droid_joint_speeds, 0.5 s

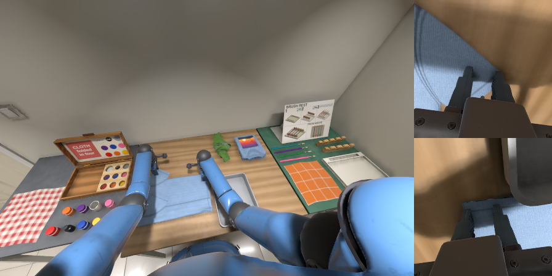R joints -18 18 77 0 -95 107, 525 -74 17, 0 0 -100, -100 -1 0, 31. L joints 2 33 52 0 -86 88, 622 236 17, -1 0 -100, 100 0 -1, 31. Torso joints 720. Base. Camera 108 -14 845, 66 -12 -74, -18 -98 0

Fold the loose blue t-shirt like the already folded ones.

[0.00, 0.01, -0.04, 0.00, 0.03, 0.00, 0.67, 0.00, 0.02, -0.06, 0.00, 0.04, 0.00, 0.67, 0.000, 0.000, 0.000, 0.000]
